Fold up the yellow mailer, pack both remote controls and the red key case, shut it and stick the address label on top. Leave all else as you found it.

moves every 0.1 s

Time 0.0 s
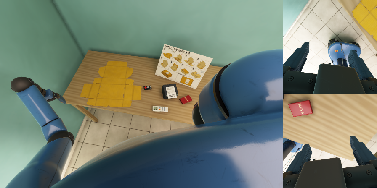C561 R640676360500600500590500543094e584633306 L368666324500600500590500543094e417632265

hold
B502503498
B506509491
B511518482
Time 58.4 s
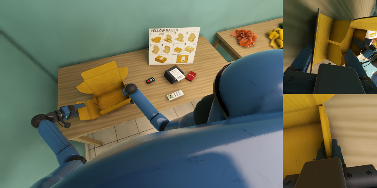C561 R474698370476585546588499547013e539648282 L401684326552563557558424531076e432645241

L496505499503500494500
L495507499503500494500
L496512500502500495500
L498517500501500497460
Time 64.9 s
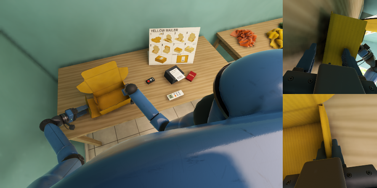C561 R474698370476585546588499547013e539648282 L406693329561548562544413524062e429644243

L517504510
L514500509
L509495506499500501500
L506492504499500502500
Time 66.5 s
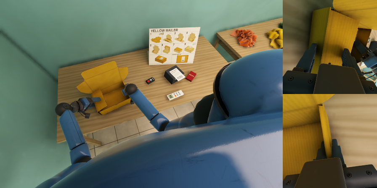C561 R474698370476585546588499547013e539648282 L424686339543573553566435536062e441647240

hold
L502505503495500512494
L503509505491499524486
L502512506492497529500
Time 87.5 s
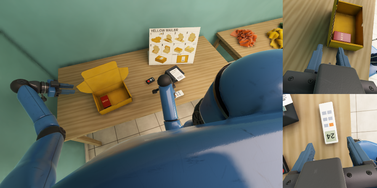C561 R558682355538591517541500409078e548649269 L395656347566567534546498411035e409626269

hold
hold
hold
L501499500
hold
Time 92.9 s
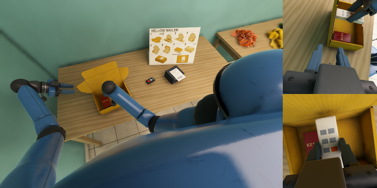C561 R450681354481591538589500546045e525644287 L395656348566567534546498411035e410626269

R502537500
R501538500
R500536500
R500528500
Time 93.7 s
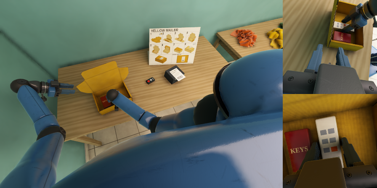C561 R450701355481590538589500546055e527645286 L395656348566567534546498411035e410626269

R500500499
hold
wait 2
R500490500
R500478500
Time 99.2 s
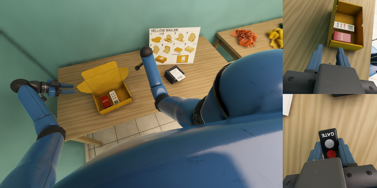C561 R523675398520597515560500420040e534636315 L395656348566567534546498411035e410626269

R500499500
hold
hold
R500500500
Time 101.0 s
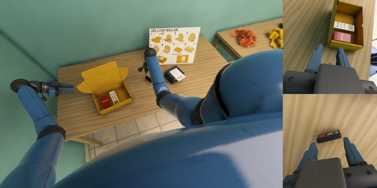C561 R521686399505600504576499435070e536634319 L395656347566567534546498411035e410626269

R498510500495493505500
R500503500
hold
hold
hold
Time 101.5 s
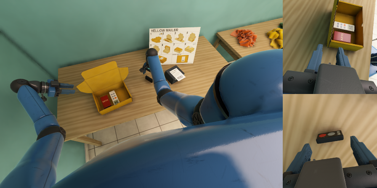C561 R520689399500600500580500440094e537633321 L395656348566567534546498411035e410626269

hold
R500513500
R500526501
R500527501
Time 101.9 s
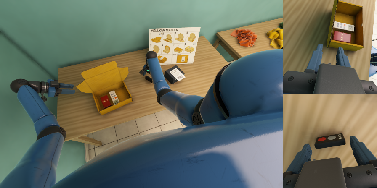C561 R520696399500600499580500439094e537633321 L395656348566567534546498411035e410626269

R500520500501500500492
R501513499
R501507499500500500500
R500502500
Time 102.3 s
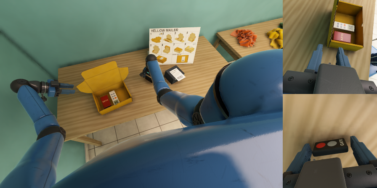C561 R520701399500600500580500439091e537633321 L395656348566567534546498411035e410626269

hold
hold
R500499500500500500472
hold
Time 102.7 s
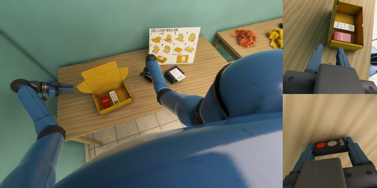C561 R520701399500600500580500439074e537632322 L395656347566567533546498411035e410626269

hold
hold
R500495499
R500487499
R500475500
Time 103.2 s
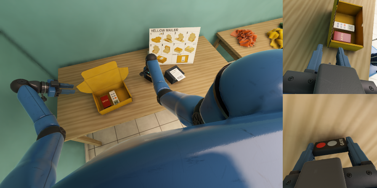C561 R520699399500600500580500439074e537633321 L395656347566567533546498411035e410626269

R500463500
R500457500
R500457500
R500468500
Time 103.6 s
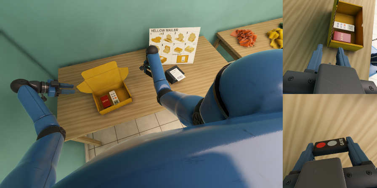C561 R520681399500600500580500439075e537633321 L395656348566567534546498411035e410626269

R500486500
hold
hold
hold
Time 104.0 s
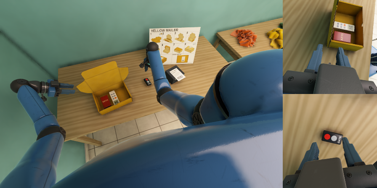C561 R520677399500600500580500439058e537632322 L395656347566567533546498411035e410626269

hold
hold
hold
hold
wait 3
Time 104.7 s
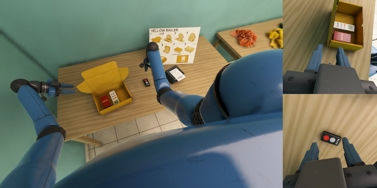C561 R520677399500600500580500439058e537632322 L395656347566567533546498411035e410626269

R499504494504486499514
R497508489507472499500
R496510487508468499500
R496509488509467499500
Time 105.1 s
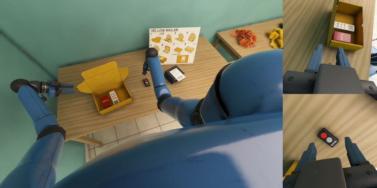C561 R519681395499599510597503476072e538637314 L395656348566567533546498411035e410626269

R496510487509467499500
R495510487509468499500
R495510487509468499500
R495509488508470499500
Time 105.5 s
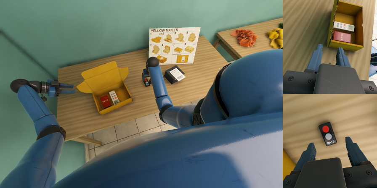C561 R517686389492597522597502525072e540643301 L395656347566567533546498411035e410626269

R497505493505481499500
R499501498
hold
hold
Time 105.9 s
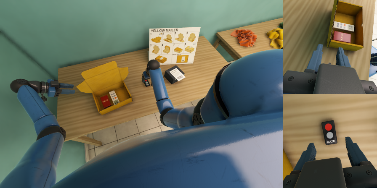C561 R516686388491597524593500536072e541644298 L395656348566567534546498411035e410626269

R498511504
R496522507
R496526508
R497526508
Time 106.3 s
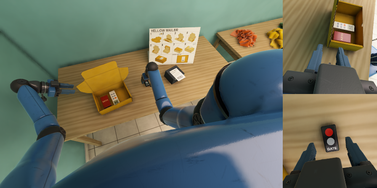C561 R515696391491597524593500536072e540644300 L395656348566567534546498411035e410626269

R498522506
R498516504500500500480
R499510502
R500505500
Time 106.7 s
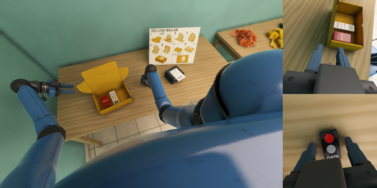C561 R514702393491597524593500536072e540643301 L395656347566567534546498411035e410626269

hold
hold
R501500500500500500466
hold
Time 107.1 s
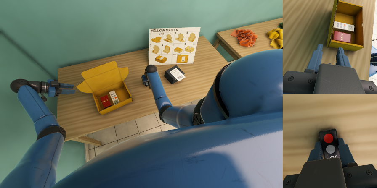C561 R514703393491597524593500536040e540643301 L395656348566567534546498411035e410626269

hold
hold
R500499499
R500495499
R500489500
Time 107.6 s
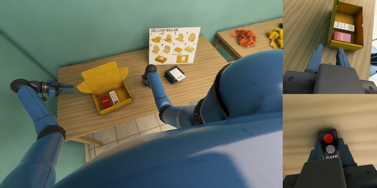C561 R514701392491597524593500536039e540643301 L395656347566567533546498411035e410626269

R500478500
R500469500
R500462500
R500459500
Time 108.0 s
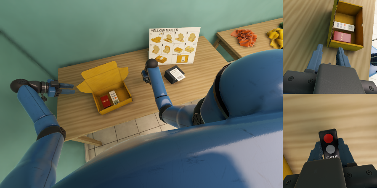C561 R514687393491597524593500536039e540643302 L395656348566567534546498411035e410626269

R500460500
R500466500
R500480500
R500494500
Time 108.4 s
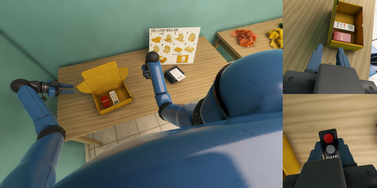C561 R514675392491597524593500536039e539642305 L395656348566567534546498411035e410626269

hold
hold
R480498488500499500500
R459497476500497500500
R452497472500496499500
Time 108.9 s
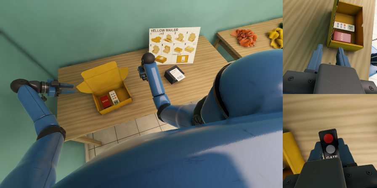C561 R505675387490597524593500538039e536642302 L395656347566567533546498411035e409626269

R452496473499496500500
R453497472499496501500
R454498472500496501500
R455497472500495500500
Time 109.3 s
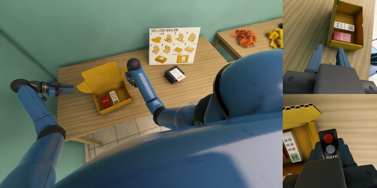C561 R484673375489597523590500543039e531643298 L395656348566567533546498411035e410626269

R455496472500495500500
R456501473500498501500
R460509476
R476516485500501501500
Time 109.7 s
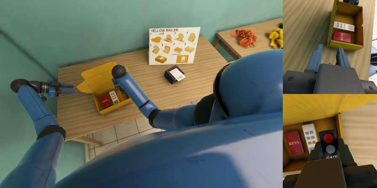C561 R465675363488597522589500546039e525642295 L395656348566567533546498411035e410626269

R493523495
R501531500
R502537501
R501539500
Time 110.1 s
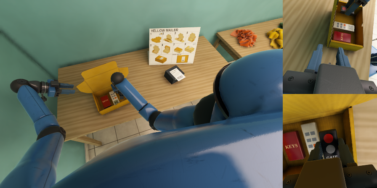C561 R463686362488597522589500546039e526643293 L395656348566567534546498411035e410626269

R500536500
R500528500
R500519500501500500510
R501509499
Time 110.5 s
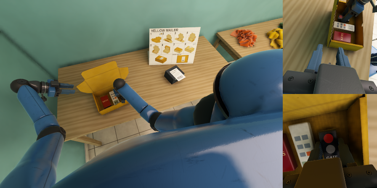C561 R463701362488597523589500546039e527644292 L395656348566567534546498411035e410626269

R501502499
hold
hold
hold
hold
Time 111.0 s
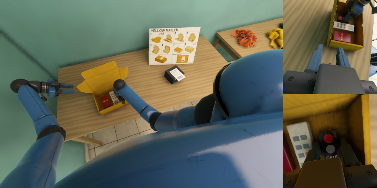C561 R463702362488597523589500546049e527644292 L395656348566567534546498411035e410626269

hold
hold
hold
R500499500
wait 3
R501490499
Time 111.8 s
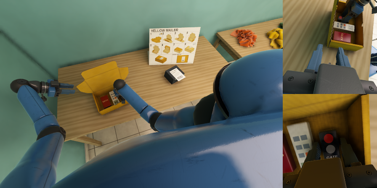C561 R463701362488597523589500546049e527644292 L395656348566567534546498411035e410626269

R501478499
R500466500
R500458500
R500455500
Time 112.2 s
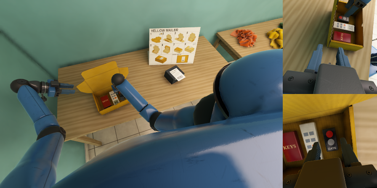C561 R463685362488596523589500546049e527643292 L395656348566567534546498411035e410626269

R501456501499497500486
R509464507495485503500
R519473514492473507500
R530480523493470512500
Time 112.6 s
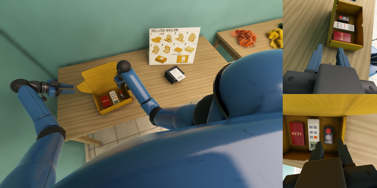C561 R469670366476596511572511568035e527642298 L395656348567567534546498411035e410626269

R537486529495472516500
R539488532498473517500
R537487532501473517500
R527485534505471518500
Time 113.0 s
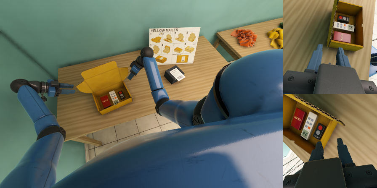C561 R485664380450586493533526591035e535639310 L395656348566567534546498411035e409626269

R514484536509469519500
R503486531511468518500
R496489524512467517500
R490490514511465517500
